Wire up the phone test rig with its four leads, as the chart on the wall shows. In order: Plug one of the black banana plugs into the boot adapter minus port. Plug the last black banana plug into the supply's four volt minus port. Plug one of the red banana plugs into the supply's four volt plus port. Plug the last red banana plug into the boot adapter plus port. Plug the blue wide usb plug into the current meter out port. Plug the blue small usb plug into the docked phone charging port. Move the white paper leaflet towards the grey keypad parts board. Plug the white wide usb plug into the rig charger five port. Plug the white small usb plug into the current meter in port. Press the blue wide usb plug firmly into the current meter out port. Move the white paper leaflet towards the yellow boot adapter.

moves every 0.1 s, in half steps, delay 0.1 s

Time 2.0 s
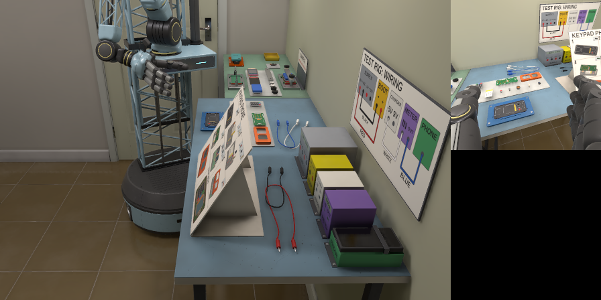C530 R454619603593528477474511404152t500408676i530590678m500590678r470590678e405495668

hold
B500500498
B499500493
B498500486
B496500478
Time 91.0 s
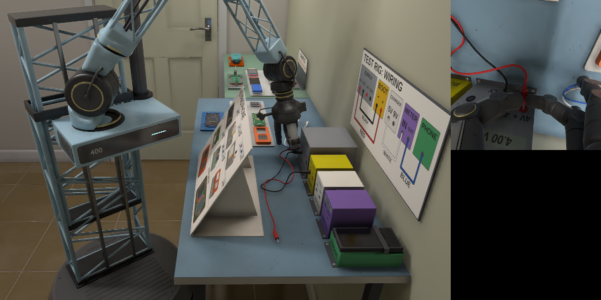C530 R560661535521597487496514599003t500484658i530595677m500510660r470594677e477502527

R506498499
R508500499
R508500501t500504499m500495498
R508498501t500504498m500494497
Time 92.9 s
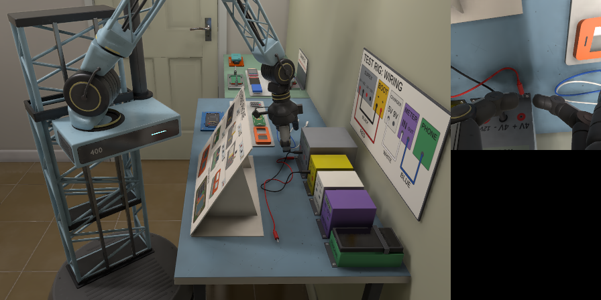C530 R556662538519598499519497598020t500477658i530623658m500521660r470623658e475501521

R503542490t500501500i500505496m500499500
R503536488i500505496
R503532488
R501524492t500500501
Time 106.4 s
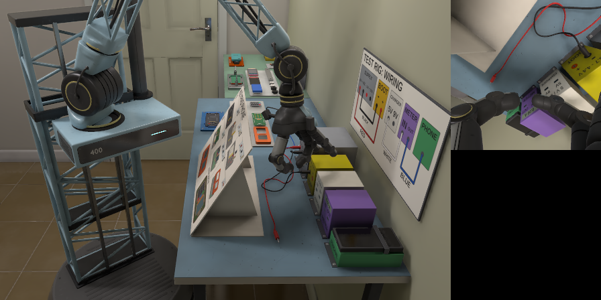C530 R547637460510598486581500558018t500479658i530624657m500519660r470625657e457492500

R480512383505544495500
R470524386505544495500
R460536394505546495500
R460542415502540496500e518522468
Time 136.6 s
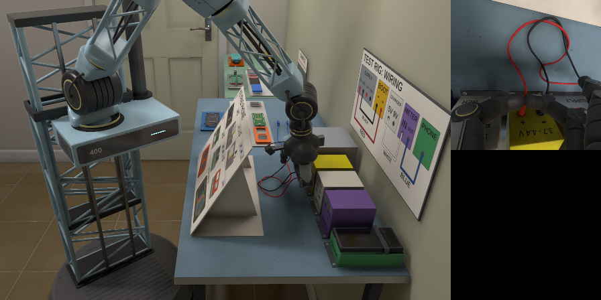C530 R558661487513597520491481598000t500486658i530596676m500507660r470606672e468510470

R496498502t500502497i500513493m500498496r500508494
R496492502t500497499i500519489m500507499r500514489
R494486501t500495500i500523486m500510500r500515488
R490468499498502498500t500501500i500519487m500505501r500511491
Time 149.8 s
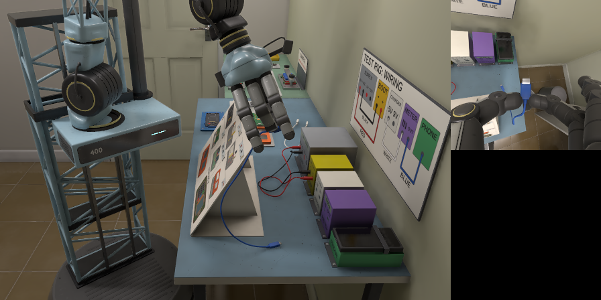C530 R525590423541585467481473406009t500482658i530597676m500515661r470595676e416478514

R541616509523502527500
R551606512521500525500
R550602518520498521500
R549604524518498516500
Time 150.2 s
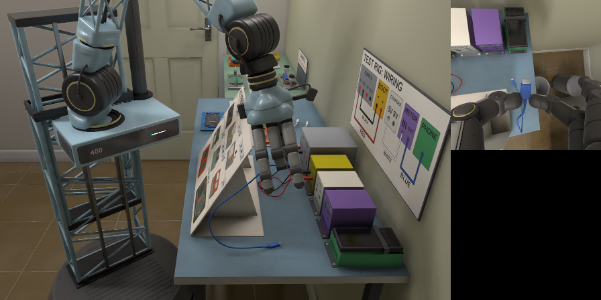C530 R532613426524595481484485402009t500482658i530597676m500515661r470595676e441484508

R547604530516498514500
R542602533513498510500
R541602541509498507500
R535596541508498503500
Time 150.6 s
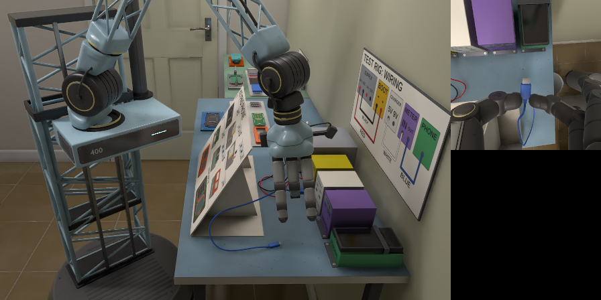C530 R541632431516598491487493401009t500482658i530597676m500515661r470595676e461494501

R534590536506498501500
R529576524504498500500
R522560517
R519548510502500500500
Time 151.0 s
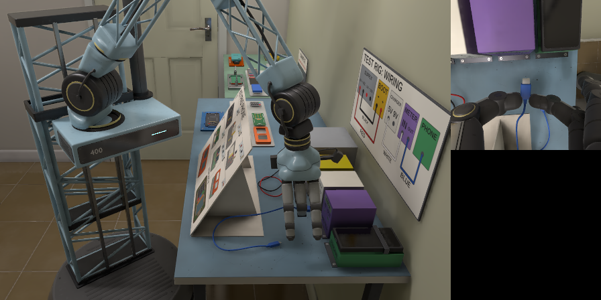C530 R548652438513599496488497401009t500482658i530597676m500515661r470595676e474503497

R515542506
R512532501
hold
hold
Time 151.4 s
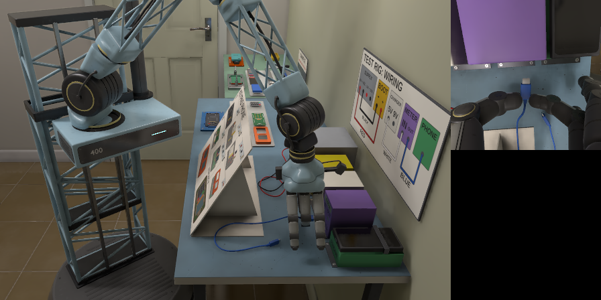C530 R551660440513599497488498401009t500482658i530597676m500515661r470595676e480508495

R500498500500500498500
R500500500
hold
hold
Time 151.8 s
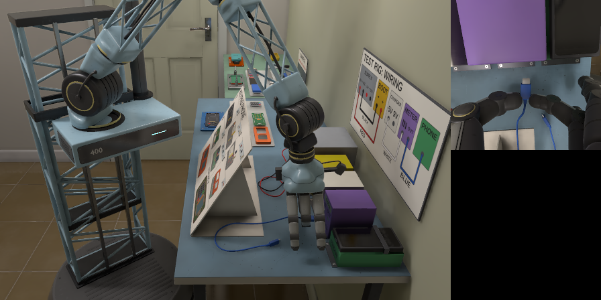C530 R551660440514599497488498401009t500482658i530597676m500515661r470595676e480508495

R512500501498498504500
R524498499497498508500
R532498500497498510500
R528498499497498510500
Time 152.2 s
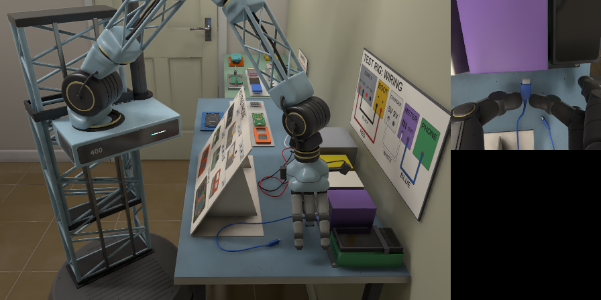C530 R554660440510599496489497401009t500482658i530597676m500515661r470595676e482510496

R518498500
R512500499
R504500498
R504498500
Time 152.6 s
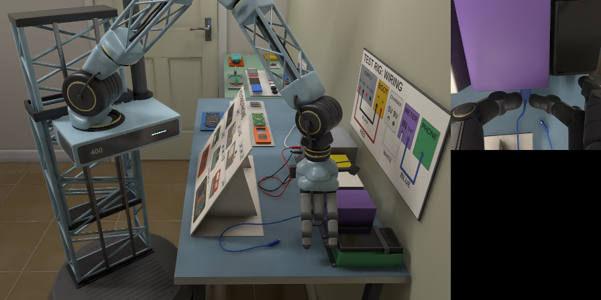C530 R558660439507600494490495401009t500482658i530597676m500515661r470595676e486513499

hold
R502498500500502500500
hold
hold
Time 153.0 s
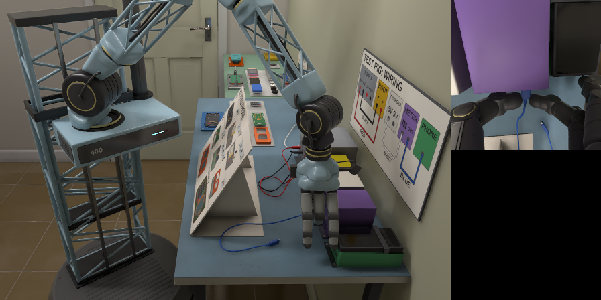C530 R558660440507600494489495401009t500482658i530597676m500515661r470595676e486513499

R500502500
R502502500500502500500
hold
hold
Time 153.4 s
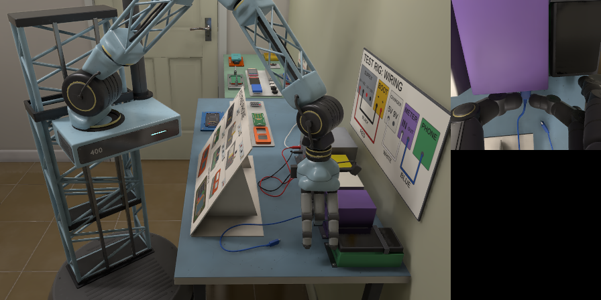C530 R558660440507600494488495401009t500482658i530597676m500515660r470595676e486513499

hold
R500498502498502500500
R498498502498504500500
R498500502498504500500
hold
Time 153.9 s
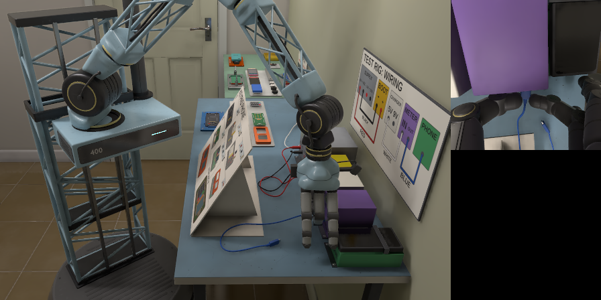C530 R558660440507600493487494401009t500482658i530597676m500515661r470595676e487513500

R502498500500502500500
hold
hold
hold
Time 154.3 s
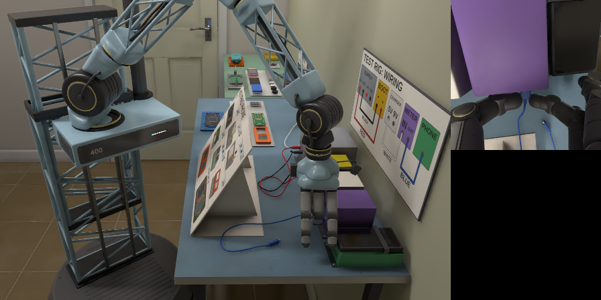C530 R558659440507600493485494401009t500482658i530597676m500515660r470595676e487513500

R500502500500502500500
R502504500
R502502498500504500500
R504500498
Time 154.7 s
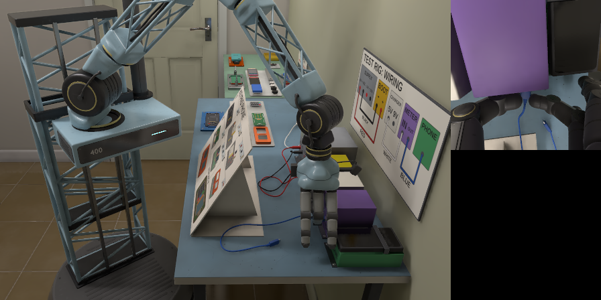C530 R559660440507600493484494401009t500482658i530597676m500515660r470595676e487513501

R502498498
hold
hold
R502500498500498498500
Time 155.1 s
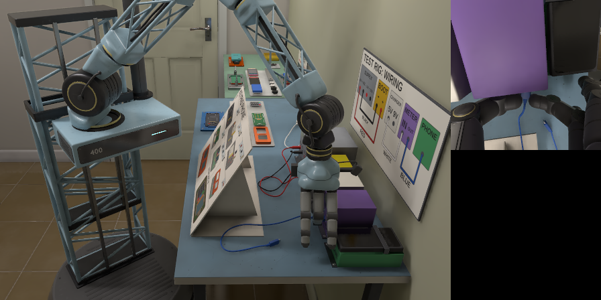C530 R559660440507600493483494402009t500482659i530597676m500515660r470595676e487514501

R502500496500496498500
R502498496500496500500
R504498497
R506500497
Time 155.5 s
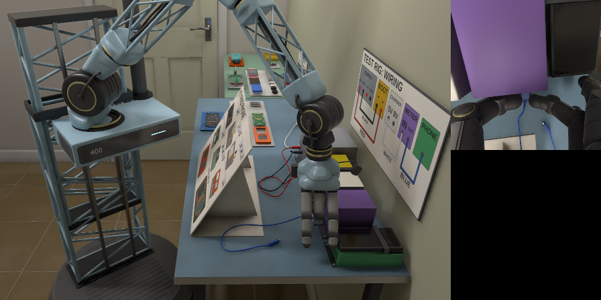C530 R559660440507600493485494401009t500482659i530597676m500514660r470595676e487513500

R508500497500502500500
hold
Rt500510494i500498500m500486493
hold
